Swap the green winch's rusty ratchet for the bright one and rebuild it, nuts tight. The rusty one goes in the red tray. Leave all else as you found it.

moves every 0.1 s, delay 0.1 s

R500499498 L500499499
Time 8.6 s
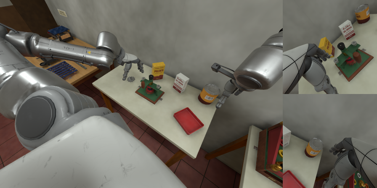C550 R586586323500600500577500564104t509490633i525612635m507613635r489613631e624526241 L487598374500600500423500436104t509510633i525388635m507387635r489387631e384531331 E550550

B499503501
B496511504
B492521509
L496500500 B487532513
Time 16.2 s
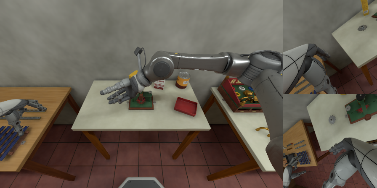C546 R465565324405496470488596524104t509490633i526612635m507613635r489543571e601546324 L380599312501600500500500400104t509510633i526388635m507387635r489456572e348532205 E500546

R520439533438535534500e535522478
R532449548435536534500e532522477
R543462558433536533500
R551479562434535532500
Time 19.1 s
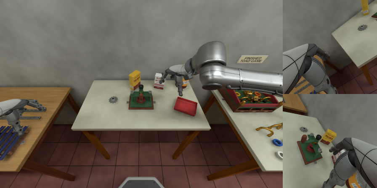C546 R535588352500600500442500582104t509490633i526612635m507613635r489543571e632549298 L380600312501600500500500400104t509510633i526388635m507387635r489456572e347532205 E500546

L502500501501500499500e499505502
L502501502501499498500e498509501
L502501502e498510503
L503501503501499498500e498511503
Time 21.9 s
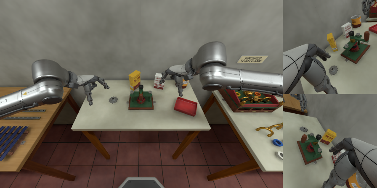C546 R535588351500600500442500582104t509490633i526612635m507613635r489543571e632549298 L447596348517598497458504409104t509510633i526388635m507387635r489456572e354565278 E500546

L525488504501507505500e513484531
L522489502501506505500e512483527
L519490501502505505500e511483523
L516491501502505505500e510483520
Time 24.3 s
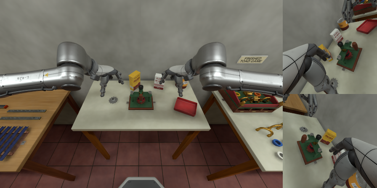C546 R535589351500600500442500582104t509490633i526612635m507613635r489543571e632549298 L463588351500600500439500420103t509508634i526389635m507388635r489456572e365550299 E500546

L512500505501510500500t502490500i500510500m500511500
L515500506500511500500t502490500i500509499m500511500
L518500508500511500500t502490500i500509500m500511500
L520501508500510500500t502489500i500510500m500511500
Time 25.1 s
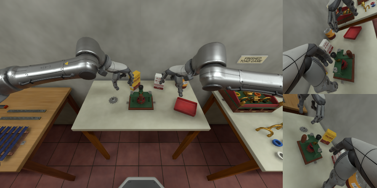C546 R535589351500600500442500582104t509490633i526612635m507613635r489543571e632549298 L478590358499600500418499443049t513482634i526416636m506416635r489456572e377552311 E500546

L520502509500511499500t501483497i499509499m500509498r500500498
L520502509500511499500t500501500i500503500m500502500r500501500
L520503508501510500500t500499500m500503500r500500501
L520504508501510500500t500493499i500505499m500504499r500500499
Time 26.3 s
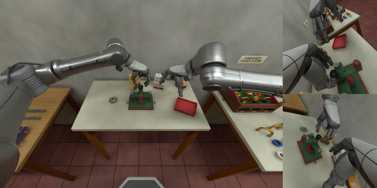C546 R535589351500600500442500582104t509490633i526612635m507613635r489543571e632549298 L498599368500600500401500483037t514476634i525423635m506423636r489456571e397557323 E500546

L499506499
L499504498
hold
hold
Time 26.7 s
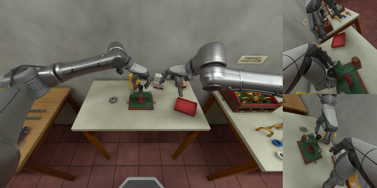C546 R535589351500600500442500582104t509490633i526612635m507613635r489543571e632549298 L498601368500600500402500483037t514476634i525423635m506423636r489456571e396558323 E500546

hold
L499499500t501496500i500503500m500504500
L498500500t501495500i500504500m500506500
L498500500t501495500i500504500
Lt501496500i500504500m500506500
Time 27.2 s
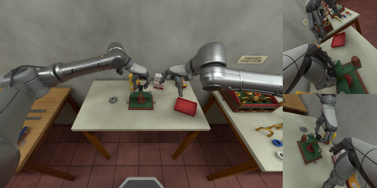C546 R535589351500600500442500582104t509490633i526612635m507613635r489543571e632549298 L497602368500600500402500483028t515472634i525426635m506428636r489456571e396558323 E500546

Lt501496500i500504500m500506500
Lt500499500i500504500m500506500
Lt500501500i500505500m500501499
Li500505500
Lt502483495i499506498m500510496r500500499
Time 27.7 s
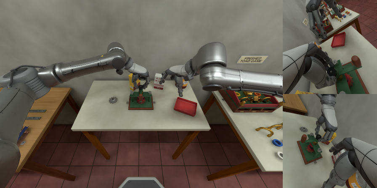C546 R535589351500600500442500582104t509490633i526612635m507613635r489543571e632549298 L497602368500600500402500483024t515472634i526431636m506431636r489456571e396558323 E500546

Lt504467488i498513495m499517493r500500497
Lt504466488i498514495m499517493
L499499499500498500500t503468488i498514495r500500497
L500499499500488500500t503469488r500500497
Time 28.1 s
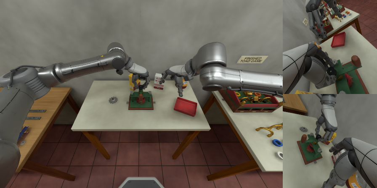C546 R535589351500600500442500582104t509490633i526612635m507613635r489543571e632549298 L497602368500600500402500481019t516468634i526432635m505433635r489456568e396558323 E500546

L500499499500477500500t503469488r500500497
L499499499501471499500t503467486i497515494m500517492r500500497
L499499499501470499500t504463484i496517494m500520491r500499497
L500499499500470500500t505459480i496519492m500521489r500499497
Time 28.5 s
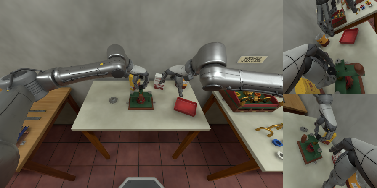C546 R535589351500600500442500582104t509490633i526612635m507613635r489543571e632549298 L497602368500600500416500446019t516468634i526432635m506433635r489456564e394561321 E500546

L500499499500471500500t505458479i496520492m499522489r500499497
L500499499501482500500t505458479
L500499499501493500500t505458479r500499498
Lt505458479i498521492
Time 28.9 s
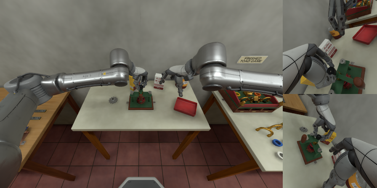C546 R535588351500600500442500582104t509490633i526612635m507613635r489543571e632549298 L497602368500600500433500425018t516467634i524432635m501435635r489455561e396565322 E500546

Lt505458479i498522491r500498499
L499498500500499500500t504458479e501496502
L500498500500490500500t504458479
L500499500500480500500t504458479
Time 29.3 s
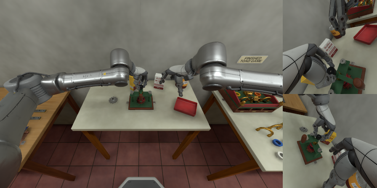C546 R535588351500600500442500582104t509490633i526612635m507613635r489543571e632549298 L497601368500600500439500421017t516467634i526432635m501436634r489453560e397564322 E500546

L500499500500475500500t504458479
L500498500500477500500t503458479
L500498500500486500500t503458479
L500499500500494500500t503458479
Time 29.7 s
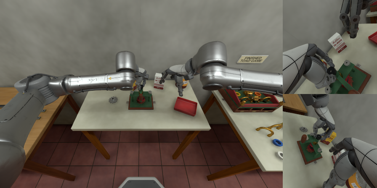C546 R535588351500600500442500582104t509490633i526612635m507613635r489543571e632549298 L497601368500600500465500406017t516467634i526432635m501437634r489453560e402567324 E500546

Lt503458479
Lt502458479i496522491
L500499499500500500500t502458479
Lt502458479
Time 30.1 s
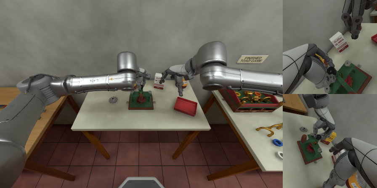C546 R535588351500600500442500582104t509490633i526612635m507613635r489543571e632549298 L497601368500600500467500406017t516467634i525432635m501437634r489453560e403567324 E500546

Lt502458479
Lt501458479i497523490
L499499499500500500500t501458479m505519490
Lt501458479
L500499499t500459479
Lt500459479m504519490
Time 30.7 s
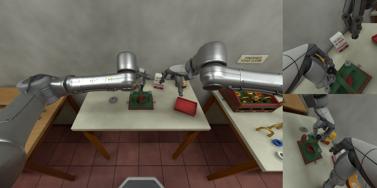C546 R535588351500600500442500582104t509490633i526612635m507613635r489543571e632549298 L497601368500600500467500406017t516467634i527432635m502436634r489453560e403567324 E500546

Lt500460481
L501499499500499500500t499479493i497511496m501510496
L502499498500497500500t500499500i499499500m492504499
L502499498500497500500t500499500m493502499
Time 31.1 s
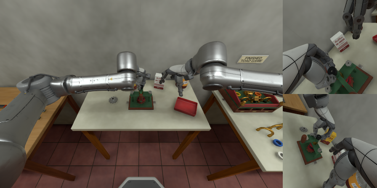C546 R535588351500600500442500582104t509490633i526612635m507613635r489543571e632549297 L497601368500600500469500405019t515469634i527432635m507434636r489453560e403567324 E500546

L500499499500498500500t500499500i500499500
Lt500499499i500499500m499500499
Lt500500499i500498500
Lt500504499i500494500m499495500r500501501
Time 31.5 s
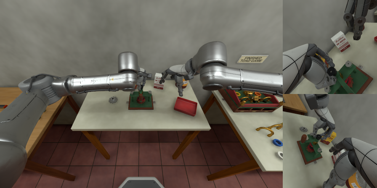C546 R535588351500600500442500582104t509490633i526612635m507613635r489543571e632549298 L497601368500600500471500404023t515471634i527430635m501434635r489453560e404567324 E500546

Lt499507499i499491500m502490500r500502505
L497499493500505500500t498509500i499489500m502487500r500503507
L493498485500512500500t499506500i499493500m503490500r500503507
L484497487500517500500t500502501i499498501m504495501r500501506
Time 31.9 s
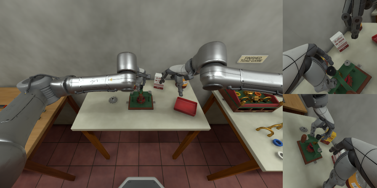C546 R535588351500600500442500582104t509490633i526612635m507613635r489543571e632549297 L496601365500600500463500407043t514479633i526418635m503421635r489456567e400567323 E500546

L475498499500519500500i500501500m501499500
L469499495500519500500i499507500m502502500
L465500479500518500500i498513499r500500501
L480500465500518500500i498521499
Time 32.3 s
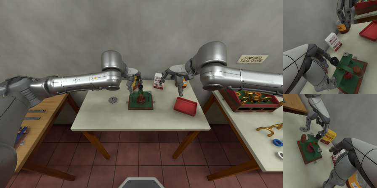C546 R535588351500600500442500582104t509490633i526612635m507613635r489543571e632549297 L484601361500600501440501420050t514479634i524407636m506419636r489456571e384564314 E500546

L506499461499519500500i500520498
L530498478499515500500i500502500e516497512
L546500500499509500500i501496501
L532500522i501494501
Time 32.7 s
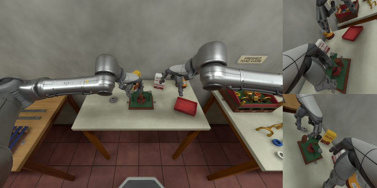C546 R535588351500600500442500582104t509490633i526612635m507613635r489543571e632549298 L495601353500600500424500435042t514479634i525423635m507419636r489456571e389563318 E500546

L501499536
L479497535
L470497527
L466500507m498510498
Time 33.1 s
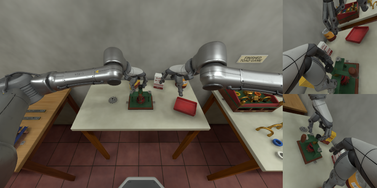C546 R534588351500600500442500582104t509490633i526612635m507613635r489543571e631549298 L491600366501600500423500436050t514479634i528409636m507415636r489456571e389561318 E500546

L461500483i497511499m499506498
L476500464i498521499m500501499
L506500452i501523499
L532499469i501504500m501499501
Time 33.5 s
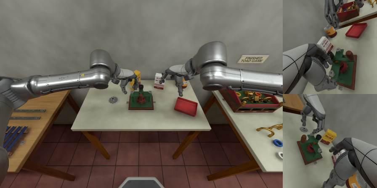C546 R535588351500600500442500582104t509490633i526612635m507613635r489543571e633549298 L485600355501600501424501435042t514479634i525422635m506420635r489456571e382562312 E500546

L548500495i501498501
L533500521i501496501e533497522
L501499536e510491508
L478498535
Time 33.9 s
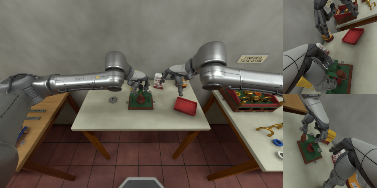C546 R534588351500600500442500582104t509490633i526612635m507613635r489543571e631549297 L496600360500600499423500436044t514479634i526420636m509417636r489456571e391562319 E500546

L469498527
L465500506m497509498
L461500482i497510499
L477500464i498521499m500501500
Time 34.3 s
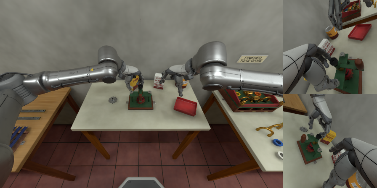C546 R534588351500600500442500582104t509490633i526612635m507613635r489543571e632549297 L484600364501600501424501435052t514479634i523401635m506420635r489456571e382560313 E500546

L505500452i501526499
L530499468i501506499m500499500
L547500495i501498500
L533500521i501495501
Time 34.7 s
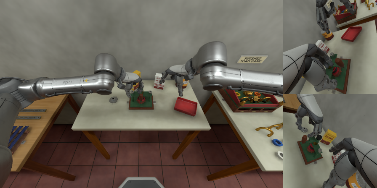C546 R535588351500600500442500582104t509490633i526612635m507613635r489543571e632549298 L495600354501600500424501435041t514479634i525423635m507420635r489456571e389564318 E500546

L501499536i500496501
L478498535
L469498527
L465499506m498509499e477491487
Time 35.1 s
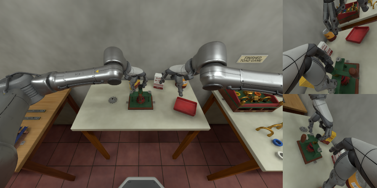C546 R534588351500600500442500582104t509490633i526612635m507613635r489543571e632549298 L492600366501600500423500436050t514479634i528410636m507416636r489456571e389561318 E500546

L461500483i498511499e466493478
L476500464i498521499m500501500
L505500452i501526499
L530498469i500506500
